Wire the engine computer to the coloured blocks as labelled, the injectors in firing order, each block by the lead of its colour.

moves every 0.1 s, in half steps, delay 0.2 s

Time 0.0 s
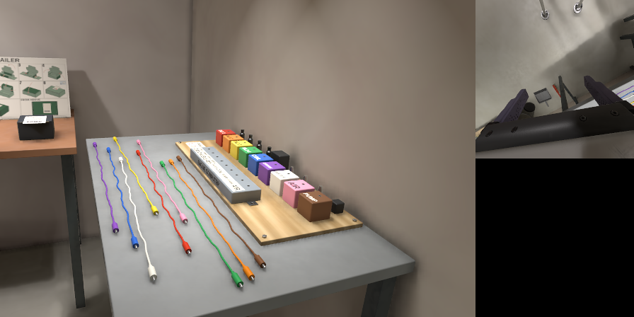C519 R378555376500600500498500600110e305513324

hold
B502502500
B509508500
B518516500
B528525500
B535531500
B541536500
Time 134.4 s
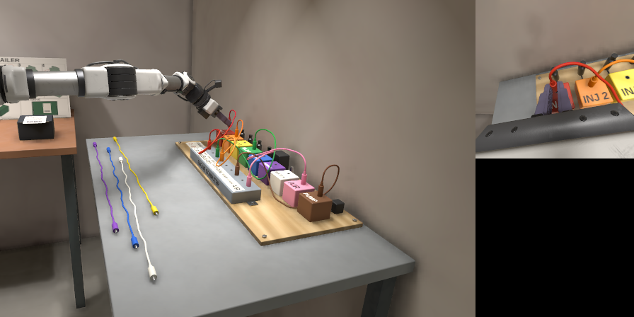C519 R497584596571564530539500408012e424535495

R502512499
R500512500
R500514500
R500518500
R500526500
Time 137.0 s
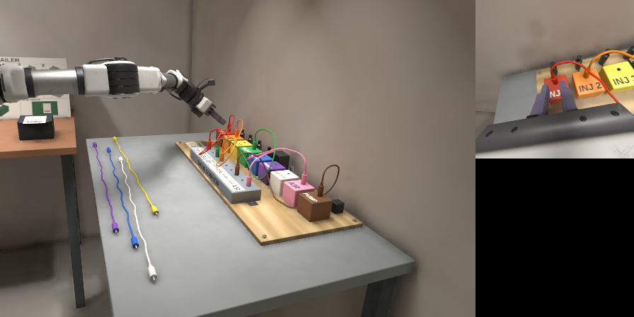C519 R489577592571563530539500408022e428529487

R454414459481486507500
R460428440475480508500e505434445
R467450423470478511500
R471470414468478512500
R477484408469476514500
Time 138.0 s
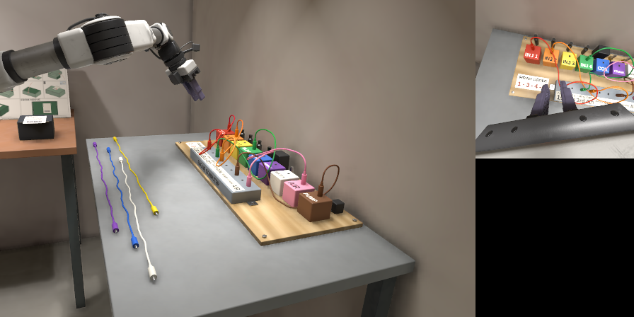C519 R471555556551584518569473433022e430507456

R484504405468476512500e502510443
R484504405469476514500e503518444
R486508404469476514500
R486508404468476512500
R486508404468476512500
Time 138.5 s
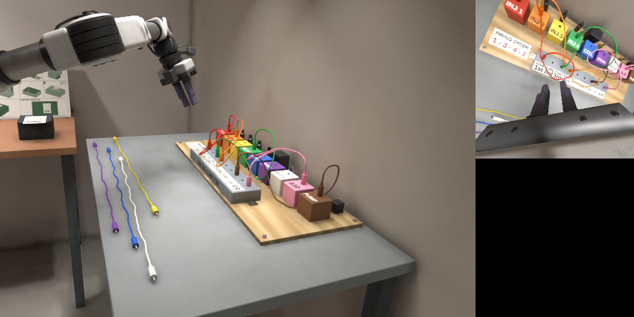C519 R467556531539592503584466457022e429507440

R487510405468478512500
R487512405468478512500
R485514406468478512500
R484514405470476511500
R487516405470476511500
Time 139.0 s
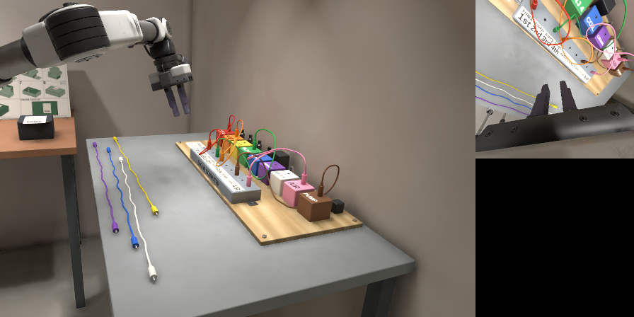C519 R463559504530594483594467488022e426503428

R488520407468478512500
R486524408468478512500
R487528410470476511500
R487530410470476511500
R489536413470478511500
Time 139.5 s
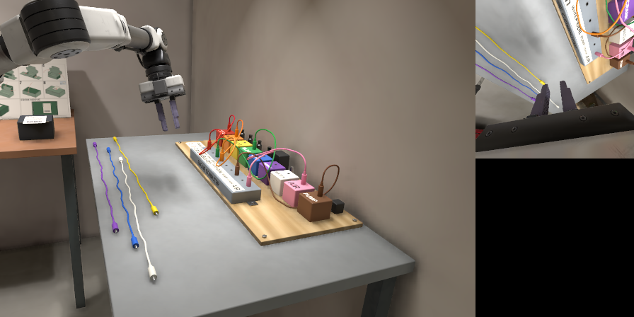C519 R459565481527589464596477517022e421501416

R488544416468478512500e489506470
R487554419468478512500e493512474
R488562425470478511500
R490576438477482507500
R493586452483486507500
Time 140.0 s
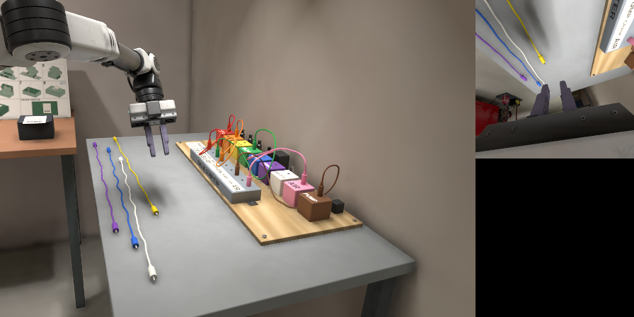C519 R456576461527580447593493537022e418503409

R496578471491492505500
R498558488496496502500
R498530496
R500510500
hold
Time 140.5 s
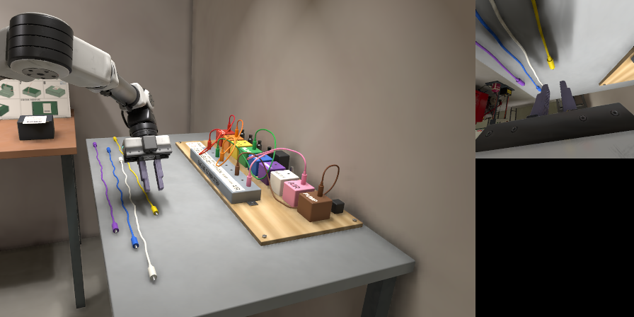C519 R455593454529577443590499544022e420510408

hold
R502518499500502500500
R502534499
R503544501
R503542501
R500534500500502500500
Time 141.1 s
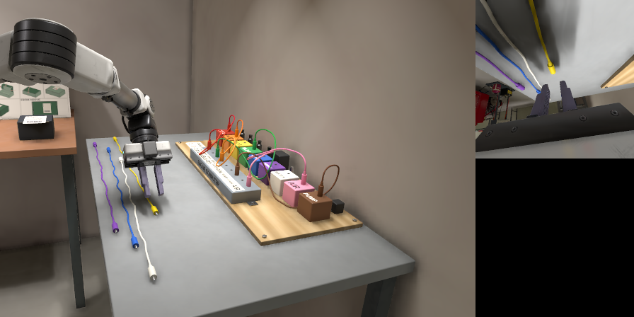C519 R456599454528577442590499543022e422513409

R500526500
R500520500
R500516500
R500508500
hold
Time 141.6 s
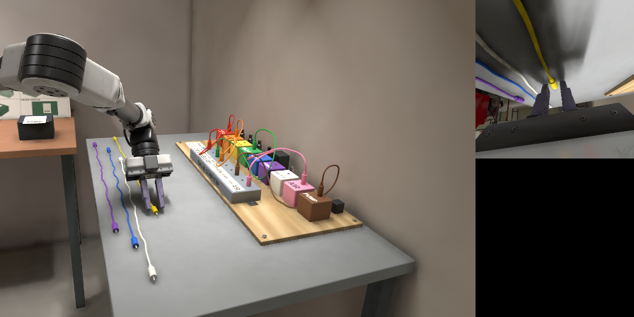C519 R456605454528577442591499542022e424517410

R500502500500500500478
hold
hold
hold
hold
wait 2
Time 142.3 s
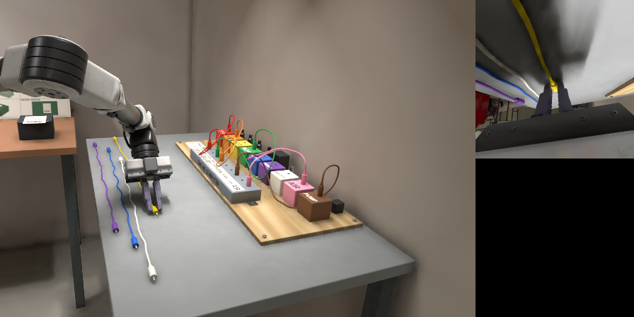C519 R456605454527577442591500542012e424518411

hold
R502478504
R505452509502502499500e492476497
R506422520505510502500e489468497
R506408529511518503500
R506408533514526506500
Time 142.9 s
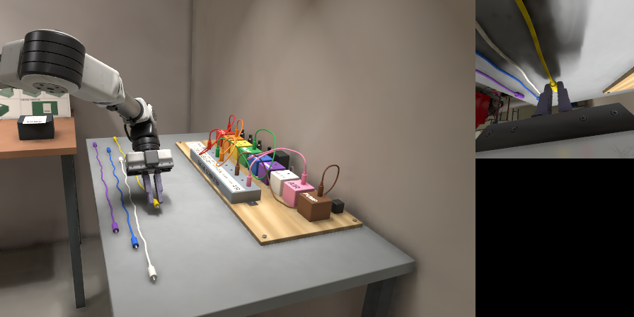C519 R457594457525578443592499538012e422514410

R508418532519532506500
R507428530522534507500
R507430530523534506500
R507430530522534504500
R508430532523532501500
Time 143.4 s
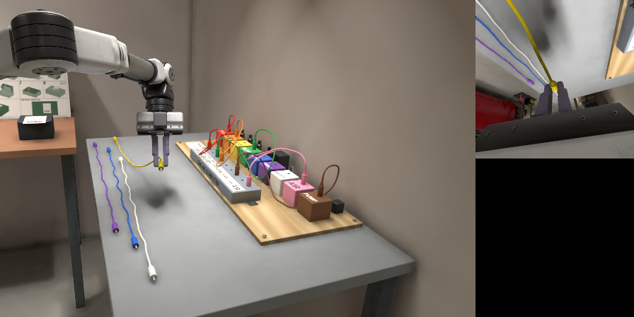C519 R458574465506589454599499511012e420507410

R508432537522532500500
R507434539524532499500
R508438546526532498500
R507440548527532495500
R506444555526530493500
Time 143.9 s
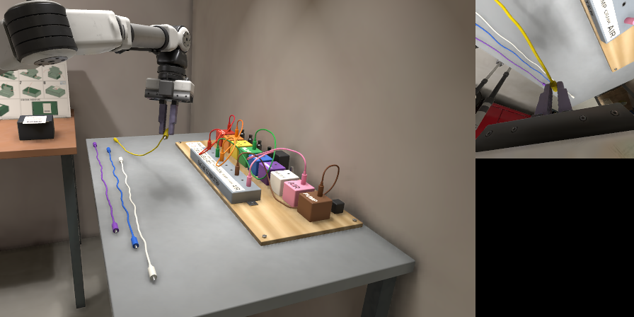C519 R460558474496596472599499485012e419503411

R506448560526530493500
R506454564526530493500
R505460567527530491500
R507466571525528487500
R506470573525528487500e506500512
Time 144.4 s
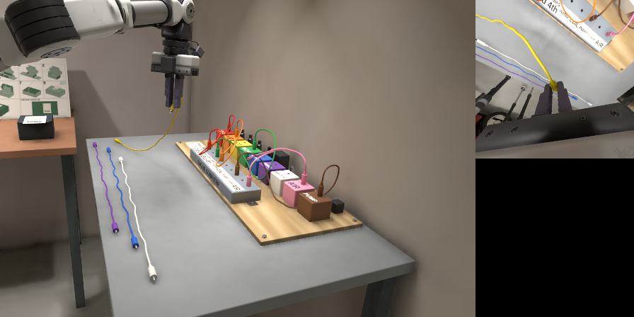C519 R462544491500600498590500456012e419501414

R507478578526528484500e516522514
R505484579526528484500e518528513
R505490579525528483500e513514516
R507492580524526481500
R512496579525526478500
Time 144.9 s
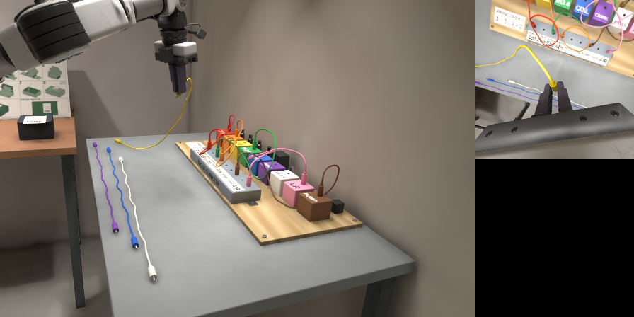C519 R463540509513598516578500437012e422503418

R516502579524526476500e516512526
R522508577521526476500e523528531
R527516574521524476500e521524536
R535526563520524474500e514514531
R541536553519524472500
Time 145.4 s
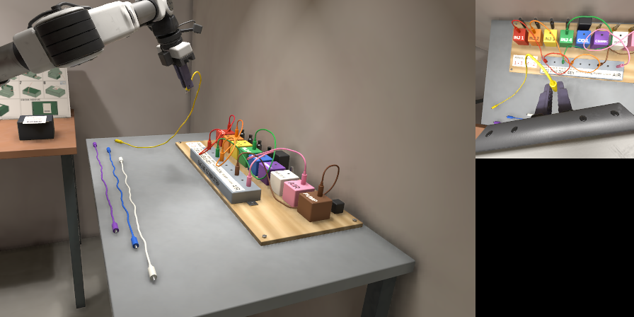C519 R468541529538588529561500421012e426506426

R545548540519524472500
R549558529518522470500
R549574520515520472500
R544590515511518474500
R534606514507512483500e516548523
